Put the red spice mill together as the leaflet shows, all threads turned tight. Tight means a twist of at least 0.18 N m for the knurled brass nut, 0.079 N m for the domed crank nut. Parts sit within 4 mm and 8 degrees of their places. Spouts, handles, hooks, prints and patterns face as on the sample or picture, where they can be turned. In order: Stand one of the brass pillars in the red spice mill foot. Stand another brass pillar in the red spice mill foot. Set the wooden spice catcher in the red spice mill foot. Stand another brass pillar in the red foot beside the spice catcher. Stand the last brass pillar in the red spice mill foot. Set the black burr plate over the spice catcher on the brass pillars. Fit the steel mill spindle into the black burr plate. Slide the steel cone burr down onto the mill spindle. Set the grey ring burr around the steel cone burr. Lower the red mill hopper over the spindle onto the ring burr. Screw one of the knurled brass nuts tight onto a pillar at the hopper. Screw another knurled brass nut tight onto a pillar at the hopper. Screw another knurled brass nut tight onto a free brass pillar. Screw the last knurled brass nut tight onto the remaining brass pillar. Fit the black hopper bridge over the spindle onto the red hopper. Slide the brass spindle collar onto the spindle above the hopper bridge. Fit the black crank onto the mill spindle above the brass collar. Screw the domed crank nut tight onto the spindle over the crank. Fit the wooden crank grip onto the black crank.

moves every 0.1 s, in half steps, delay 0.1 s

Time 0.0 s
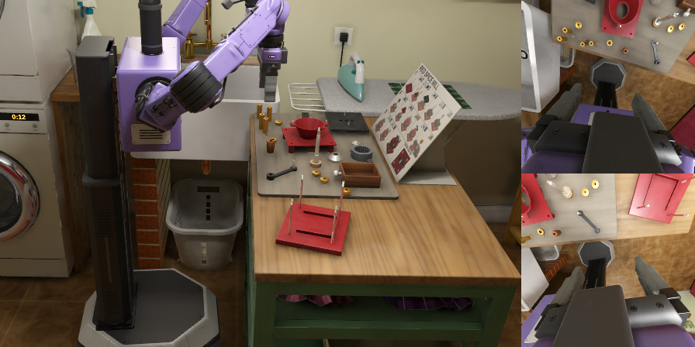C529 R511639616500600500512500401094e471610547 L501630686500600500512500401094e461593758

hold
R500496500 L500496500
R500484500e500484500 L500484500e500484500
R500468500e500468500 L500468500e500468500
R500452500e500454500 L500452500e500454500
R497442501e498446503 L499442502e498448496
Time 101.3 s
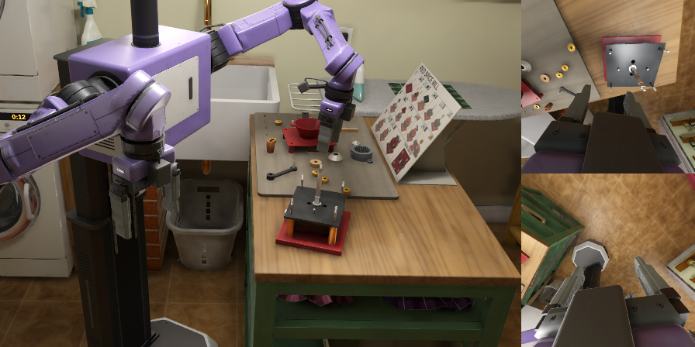C529 R459638457500600500437500422094e384621460 L552660586491599506451500413062e534592660

L549518646517552518500e477538566
L543516647518552517500e475538563
L538516651519550515500
L531516655520550513500
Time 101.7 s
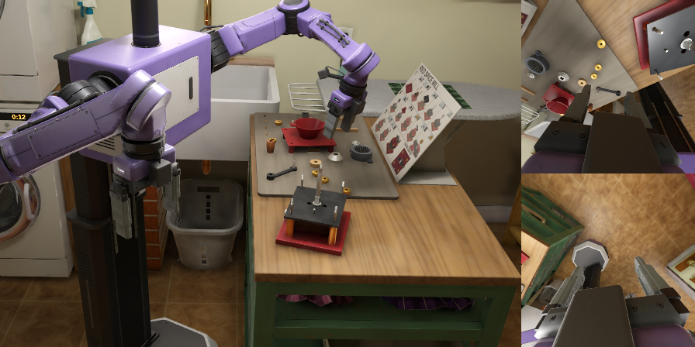C529 R459638457500600500437500422094e384621460 L560663613484597519425500434062e530599674

L525516659523552513500
L524516658524552511500
L523516655525552510500
L523522641523548506500
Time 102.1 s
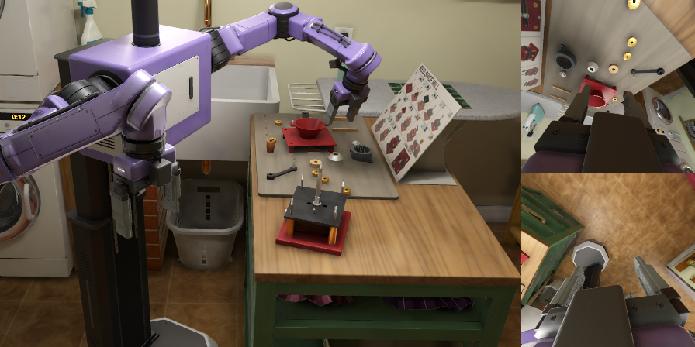C529 R459638457500600500437500422094e384621460 L565665641485592535408500461062e522606686

L522530621521542505500
L516548588517530504500
L511564556511520502500
L507578526
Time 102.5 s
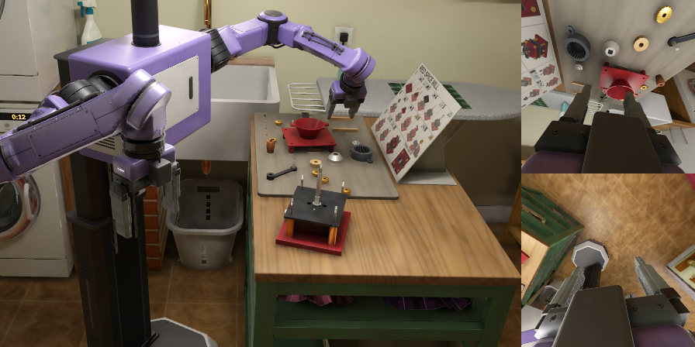C529 R459638457500600500437500422094e384621460 L569672662492587548401500484062e515614694

L503584509503504499500
L502586501
L500586500
L500578500e518506488
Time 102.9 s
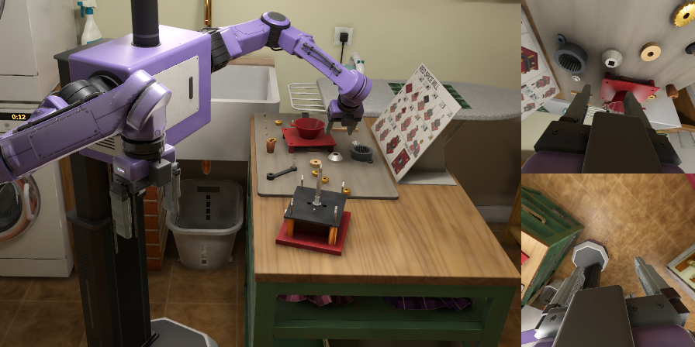C529 R459638457500600500437500422094e384621460 L569688664493586550401500487062e516616693

L500564500e517508490
L500540500
L500520500
hold
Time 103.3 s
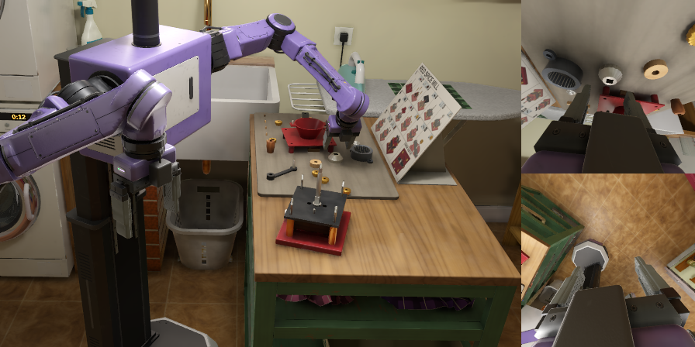C529 R459638457500600500437500422094e384621460 L569698664493586550401500487062e519616691

hold
hold
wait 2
L498518499
L499534497
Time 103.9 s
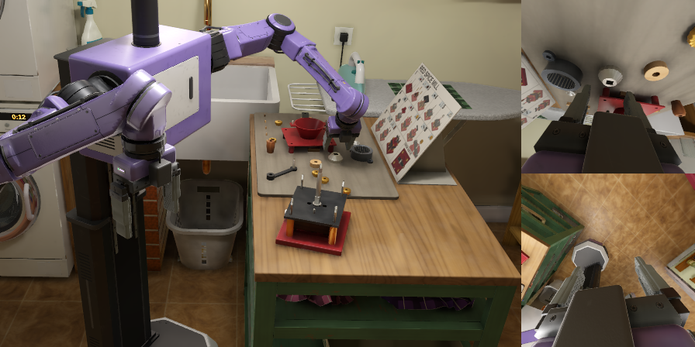C529 R459638457500600500437500422094e384621460 L569699664494587550401500487062e519617691

L499546497
L501544498
L500532500
hold
